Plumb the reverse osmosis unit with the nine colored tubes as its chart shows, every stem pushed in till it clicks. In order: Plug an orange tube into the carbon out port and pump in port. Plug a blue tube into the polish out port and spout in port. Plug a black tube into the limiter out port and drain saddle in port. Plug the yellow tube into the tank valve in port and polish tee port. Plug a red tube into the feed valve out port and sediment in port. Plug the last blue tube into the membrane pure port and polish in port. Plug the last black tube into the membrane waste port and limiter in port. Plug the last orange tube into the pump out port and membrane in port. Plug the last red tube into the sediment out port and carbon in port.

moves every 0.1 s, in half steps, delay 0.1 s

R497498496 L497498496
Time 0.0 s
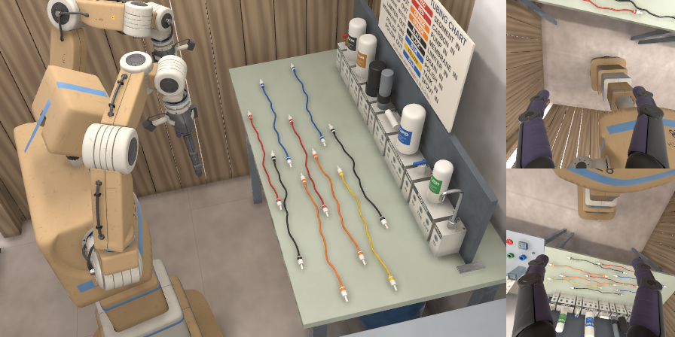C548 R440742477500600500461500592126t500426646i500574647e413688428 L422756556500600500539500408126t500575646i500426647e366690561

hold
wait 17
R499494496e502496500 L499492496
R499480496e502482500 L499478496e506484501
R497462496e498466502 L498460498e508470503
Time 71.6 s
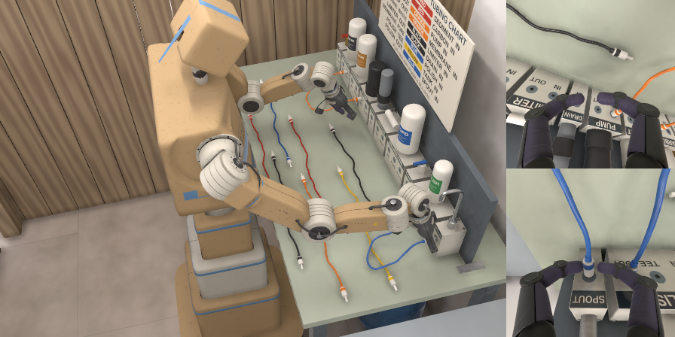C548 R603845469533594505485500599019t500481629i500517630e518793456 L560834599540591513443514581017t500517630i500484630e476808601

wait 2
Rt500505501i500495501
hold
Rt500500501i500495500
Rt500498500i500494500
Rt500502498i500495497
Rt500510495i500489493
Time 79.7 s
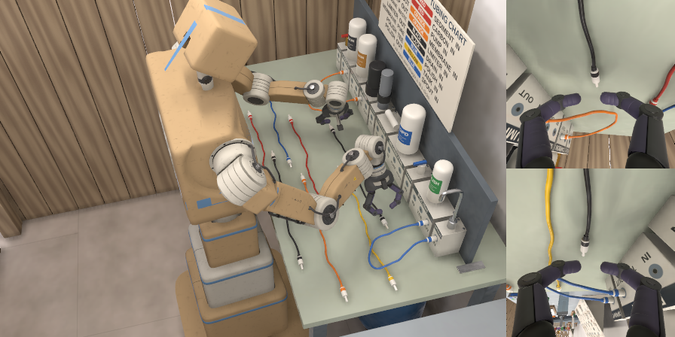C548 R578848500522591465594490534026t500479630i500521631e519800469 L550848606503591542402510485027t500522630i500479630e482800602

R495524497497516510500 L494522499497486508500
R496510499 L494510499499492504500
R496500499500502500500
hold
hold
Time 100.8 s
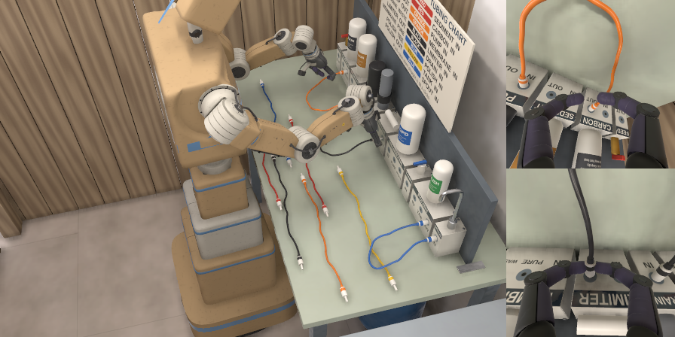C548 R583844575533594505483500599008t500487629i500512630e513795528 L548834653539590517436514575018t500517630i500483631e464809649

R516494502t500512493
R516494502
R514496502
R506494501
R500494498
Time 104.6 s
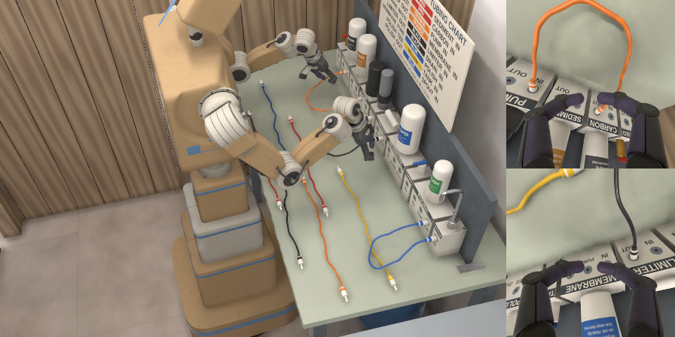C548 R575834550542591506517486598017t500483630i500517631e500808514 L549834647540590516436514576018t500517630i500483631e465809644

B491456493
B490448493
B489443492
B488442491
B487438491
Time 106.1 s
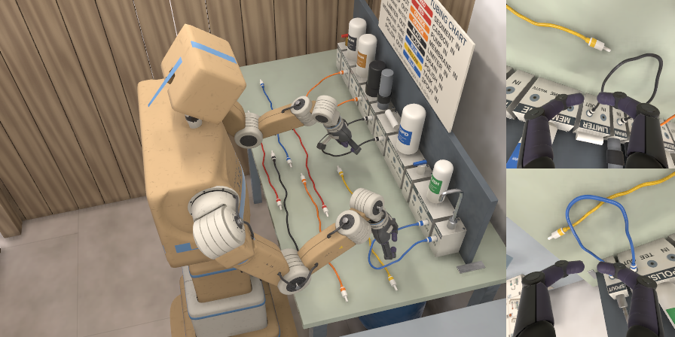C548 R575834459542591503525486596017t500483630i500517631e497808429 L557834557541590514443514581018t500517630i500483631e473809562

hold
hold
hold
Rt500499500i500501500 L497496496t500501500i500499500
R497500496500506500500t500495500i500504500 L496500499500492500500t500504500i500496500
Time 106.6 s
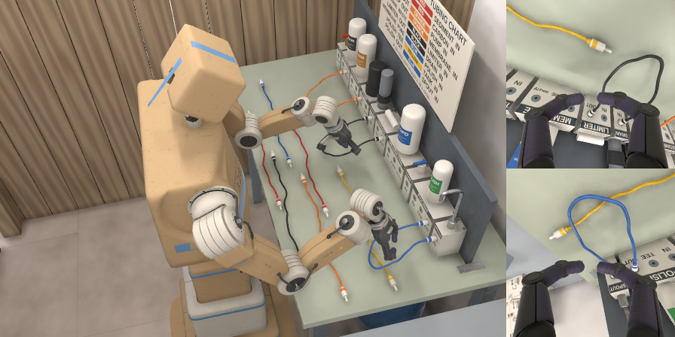C548 R575834459542591502525486596017t500483630i500517631e497808427 L557834557541590514443514581018t500517630i500483631e473809560

R497502494500514500500i500504500 L494504499500484500500
R497506490500524500500t500497500 L492506499498476500500t500503500
R496508488500530498500 L492508497498468500500
R496508488500530498500 L491508495498466500500
R498510486500532500500 L491508495498466500500
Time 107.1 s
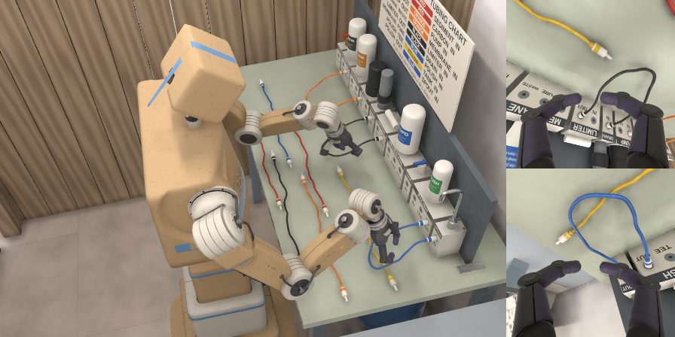C548 R575836457542591495541486590025t500478630i500520631e499808424 L556836557538591520429514569026t500521630i500479631e474808563

R498510486500532500500 L491508495498466500500
R496510488502532500500 L491510495498466500500
R496508488502532500500 L491510495498466500500
R496510486500532498500 L489510496496464501500
R496510486500532498500 L492508497496466499500
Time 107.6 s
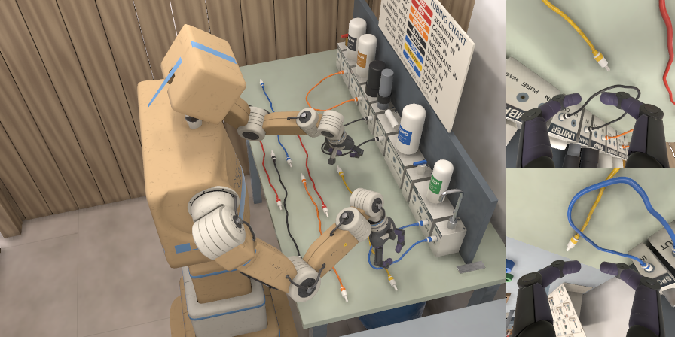C548 R575840453539590482568485572026t500478630i500521631e502806421 L554840555528591530409515539026t500521630i500479631e477805565

R496508488500532500500 L491508495498466498500
R496510488500532500500 L491508495498466500500
R498510488500532500500 L492510497498466502500
R498512486500530502500 L491512495498468502500
R496516488498530502500 L491516495499468504500
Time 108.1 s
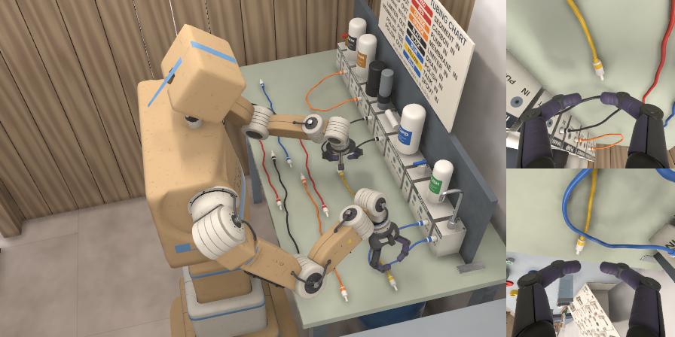C548 R574843449532590471587485548026t500478630i500521631e506803421 L552843555517592535401515507026t500521630i500479631e481803563

R496528488497528508500 L492528497497468510500
R499536490496526513500 L493536497496472515500
R499532494496520513500 L494532499496478513500
R497522494496514511500 L494524499497484508500
R495510497 L494510499499492504500
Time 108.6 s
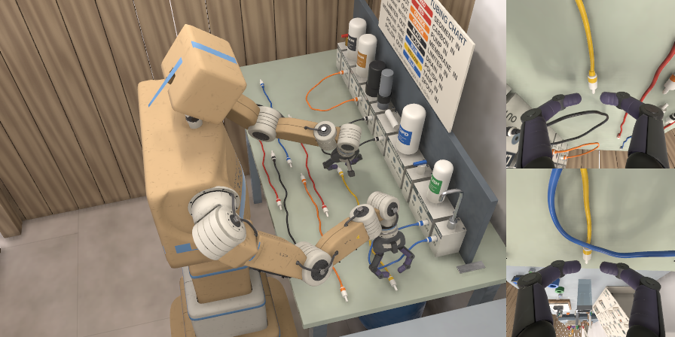C548 R574852446515591462596495526026t500478630i500521631e510798427 L550852554498594535402505481026t500521630i500479631e486799557

R494500499500502500500
hold
hold
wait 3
R498496498
hold
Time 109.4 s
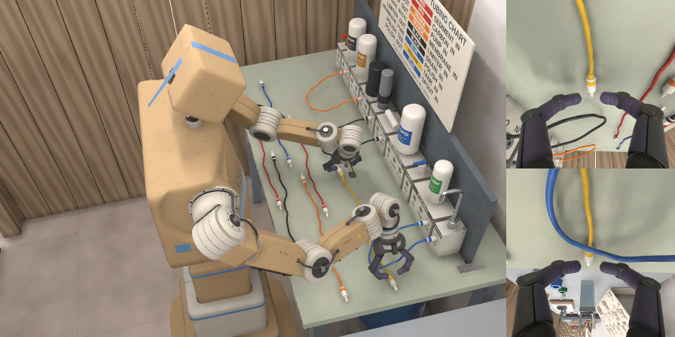C548 R574853446513591461597496524026t500478630i500521631e510798428 L550853554496594534402504479026t500521630i500479631e487798555

hold
hold
R497512496501502504500t500502500i500498500 L497512496499500504500t500498500i500502500
R499526494499502506500 L497526492499500506500
R499526496 L497528492
R500522498500500502500 L497524496498500502500
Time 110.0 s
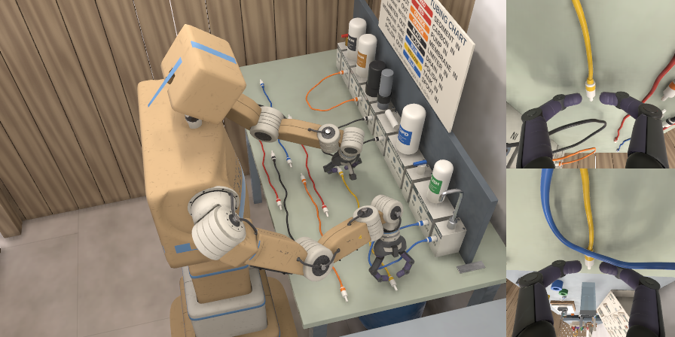C548 R574856445510591461597499523023t500480630i500519631e511797430 L550856553493594534402501479023t500520630i500481631e488797554

R496514499 L496516501
R496508501 L496508501
hold
Li500499501
Ri500501501 Lt500501501
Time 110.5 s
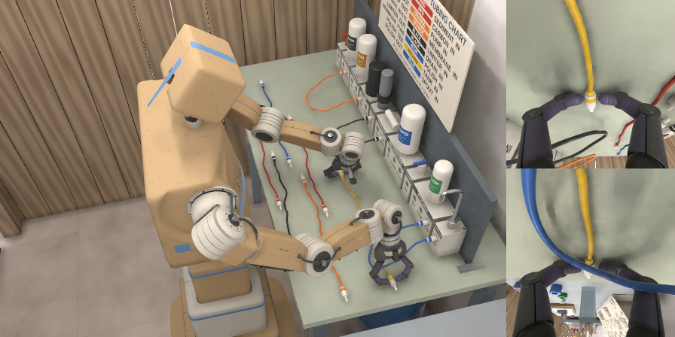C548 R574860445510591461597500523021t500481629i500518630e511796431 L550860553493594533402500479021t500519629i500482630e489795552

hold
Rt500503501i500496501 Lt500497501i500503501
Rt500504501 Lt500496501i500504501
Rt500504501i500496501
Rt500503501i500496501 Lt500497501i500504501
Rt500502501i500496501 Lt500501501i500504501
Rt500500499i500496498 Lt500498499i500506498
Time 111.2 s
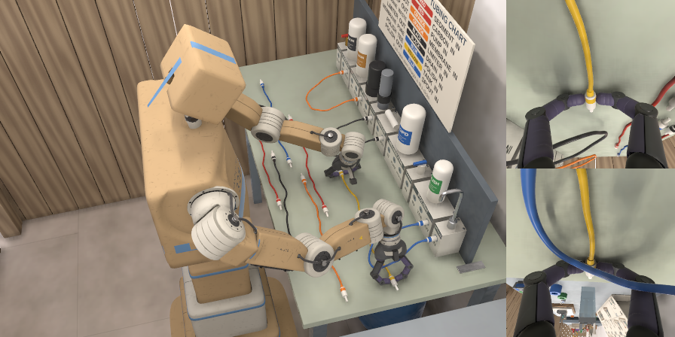C548 R574860445510592461597500523013t500485630i500514630e511796431 L550860552493594533402500479013t500515629i500486630e489795552

Rt500505496i500489493 Lt500493495i500513492
Rt500511493i500482488 Lt500488493i500519488
Rt500512493i500481488 Li500517489
Rt500513494i500481489 Lt500488494i500518490
Lt500488494
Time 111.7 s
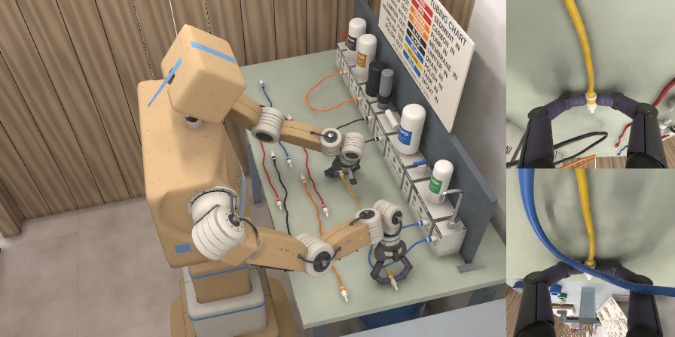C548 R574860445509592461597500523009t500486628i500512629e511796431 L550860552493594533402500479009t500514628i500488628e489796552

hold
Rt500512493i500480488
R496498499
R493490497 L494492501502500500500
R487480496501502496500 L492482501501500496500
R467470493502502486500t500509495i500484491 L484472498502500488500t500490495i500518490
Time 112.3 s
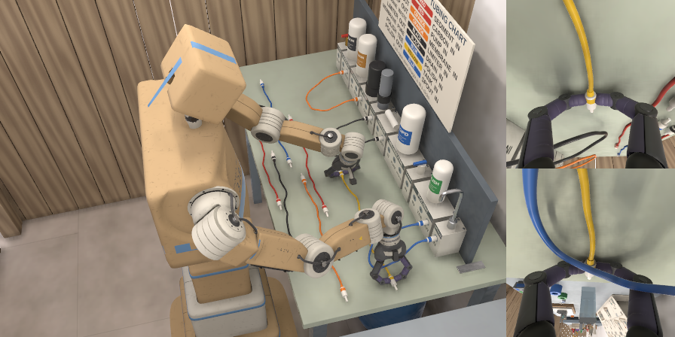C548 R574860445510592461597500523008t500487628i500512629e511796431 L550860552493594533402500479009t500513628i500488629e489796552

R444468490505500477500t500507497i500488494 L471468498505500479500t500492496i500515492
R434468487506494475500t500508496i500486492 L465468497506504475500t500490494i500517490
R436470489506488475500t500510494i500484490 L465472495504508475500t500488493i500518488
R442474490505480479500t500511493i500482488 L471476494503516479500i500519488
R450476493504472485500t500513492i500480486 L475476496502524484500t500487492i500521487
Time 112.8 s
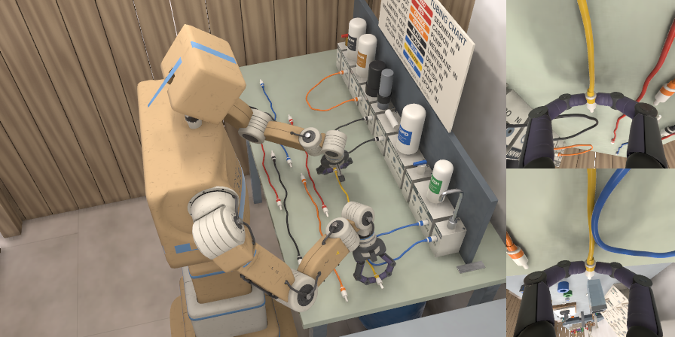C548 R561852442529590467594479527009t500486629i500512630e498808412 L544853551512592537403519482009t500513629i500488629e478806563

R465474499503468492500 L481474497500526488500
R483472507501468496500t500513492i500479486 L488474498499528492500
R500474512502466498500 L498474498499530496500t500488494i500519489
R512474514500464500500t500510495i500483490 L506474499500532500500t500492496i500513493
R516472514500464500500t500506497i500489494 L508472499500534502500t500494498i500510496
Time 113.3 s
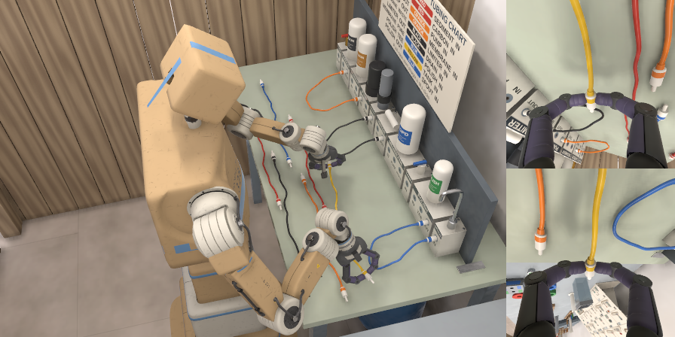C548 R554845443545587481580470552008t500487629i500512630e490811401 L541846550531590531405530507008t500513629i500488630e469809571

R514472516500466500500t500506498i500490495 L510472499498534500500i500510495
R515476518496466501500 L512476496500534500500t500494497
R518482524494466501500 L514480496503532504500
R522486529492466501500 L518486495505532505500
R523490531490466503500 L523492495507532507500
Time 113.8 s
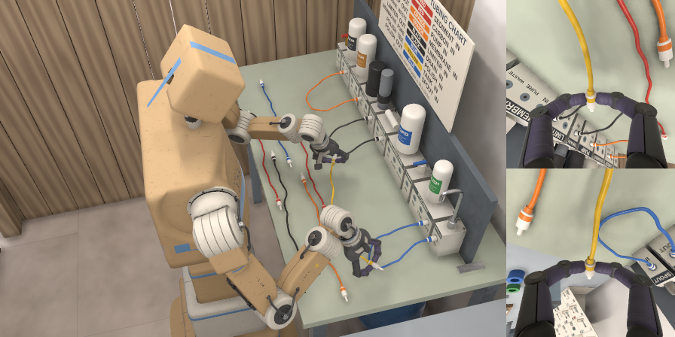C548 R559839449547588495559473576009t500486630i500512630e486814409 L544840549537591520412528537009t500514630i500488631e467811567

R523490533488466504500 L525492494507532507500
R523490535488466502500 L525492494507532507500
R523490533488466502500 L523494495507532507500
R523490533490466501500 L523492495509530507500
R523492533490466501500 L523492493509530507500
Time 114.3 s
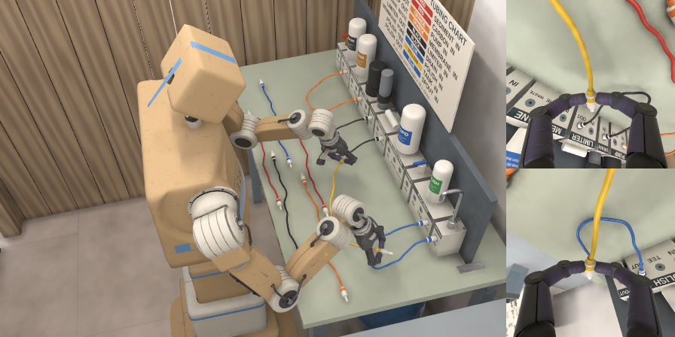C548 R566838458545589501531483593009t500486630i500512630e491812419 L552839548536592515426519564009t500514630i500488631e471810561

R521492533488466504500 L525492492507532507500
R523490533488466504500 L525494492507532509500
R523490531490468501500 L523492495507530507500
R518492526492474501500 L518494495505524505500
R511494519494480501500 L512494496505518503500
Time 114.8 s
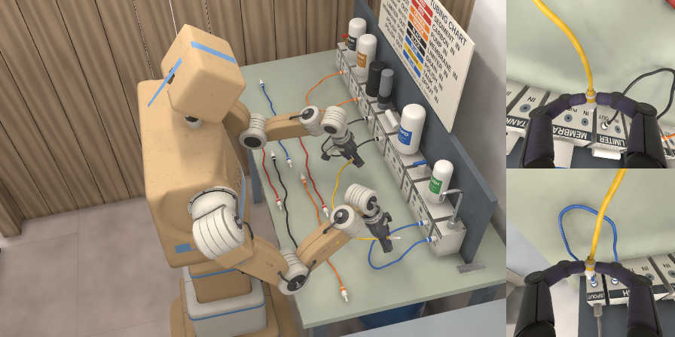C548 R573836466542591505503493600009t500486630i500512630e497808429 L558838546533594512444509583009t500514630i500488631e478805556

R503494510 L506494499502510502500
R498494502500498500500 L500496500
R498496500
hold
hold
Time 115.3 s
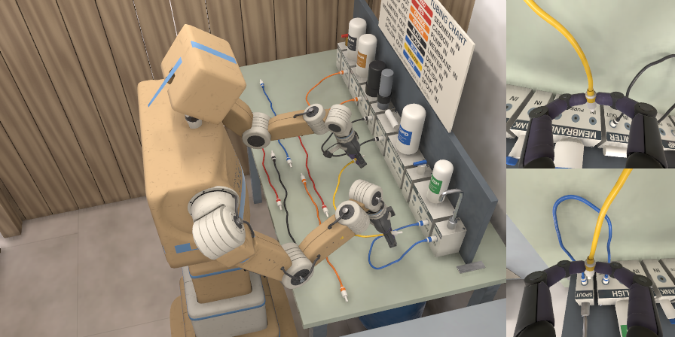C548 R575836470540591506492497600009t500486630i500512630e499806431 L561837545532594511454506589009t500514630i500488631e480804555

hold
hold
hold
hold
hold
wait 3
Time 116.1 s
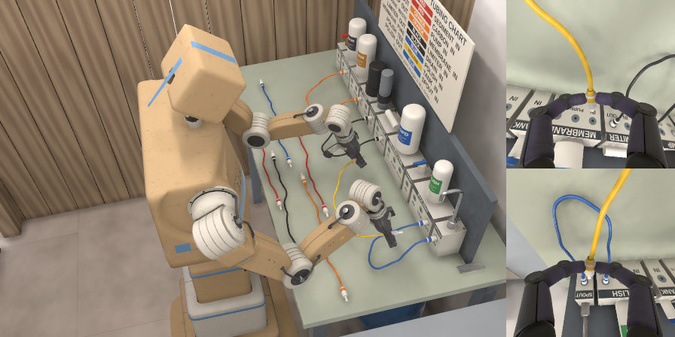C548 R575836470540591506492497600009t500486630i500512630e499806431 L561837545532594511454506588009t500514630i500488631e480804555

Rt500507495i500490495
hold
hold
hold
B501501497
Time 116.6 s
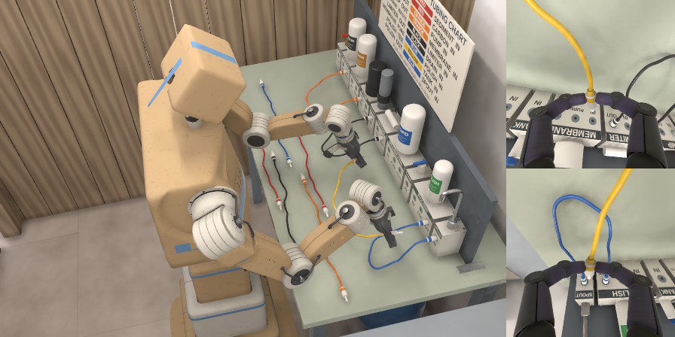C548 R575836470540591506492497600009t500486629i500512630e499806431 L561837545532594511454506588009t500514630i500488631e480804555

B506505484
B512510466
B517514454
B518515452
B516513458
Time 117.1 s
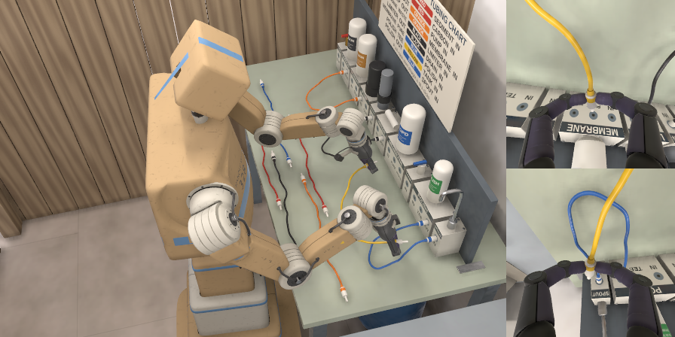C548 R578836461541591502503497600009t500486629i500512630e498806431 L572837538533594507464505593009t500514630i500488631e491804556

B510508474
hold
hold
hold
hold
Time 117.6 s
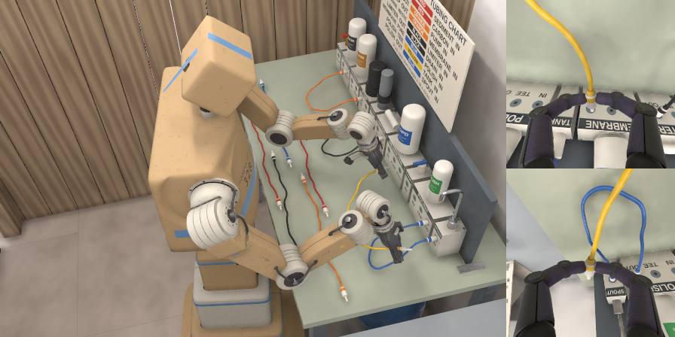C548 R578835456541591499509496600009t500486629i500512631e497806430 L577837533533594505470506595009t500514630i500488631e500804556

hold
hold
R496496501
hold
hold
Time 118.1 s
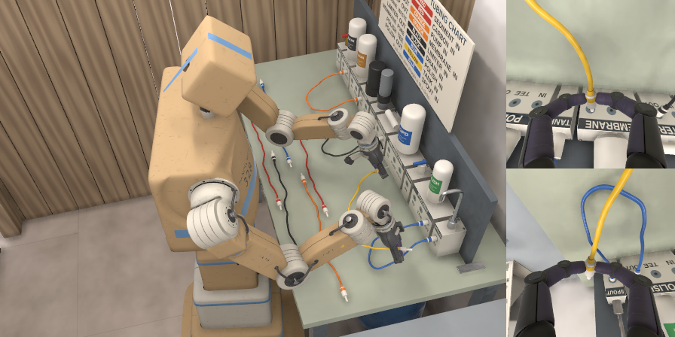C548 R578836456541591499509497600009t500487629i500512631e497806431 L578837533533594505470506595009t500514630i500488631e500804556

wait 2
Rt500506497i500489494
L498496498
L509496491498502498500
L519498479496506499500
L529504463493512497500
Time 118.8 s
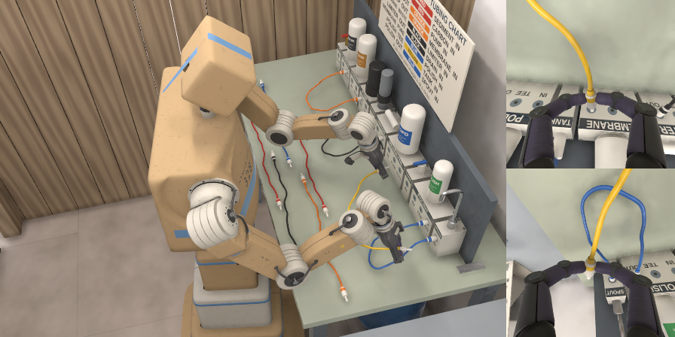C548 R578836456541591499509497600009t500486629i500512631e497806431 L579837532534594504470506595009t500514630i500488631e500803556

L532512453492516497500t500493496i500512492
L526518458492516497500t500492496i500514491
L517522467492512497500t500490495i500516490
L511520480493508497500t500489493i500517488
L507514495t500488493i500519487
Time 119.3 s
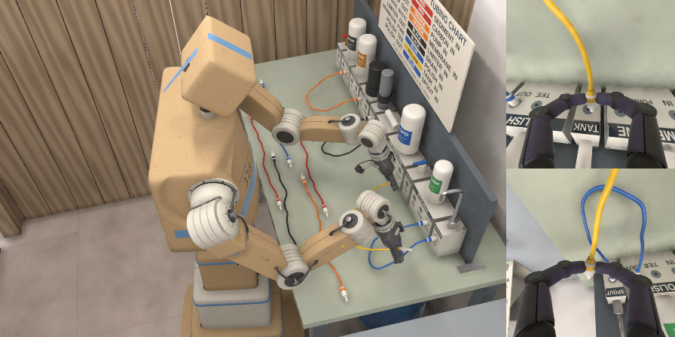C548 R579836456541591499509497600009t500486629i500512631e497806431 L586842521535594494482513598009t500514630i500488630e505799552

L504506499500500498500i500518488
Lt500492496i500513492
Lt500495497i500510494
hold
Lt500494497
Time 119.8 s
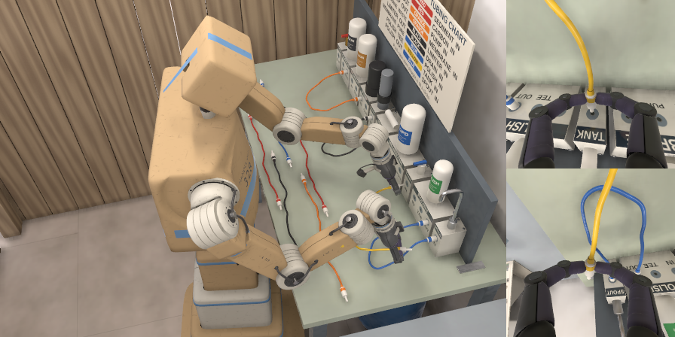C548 R578836456541591499509497600009t500486629i500512631e497806431 L588844520536593493483514598009t500513630i500488630e506798552

hold
hold
L498496498
hold
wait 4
L503498504498500502500
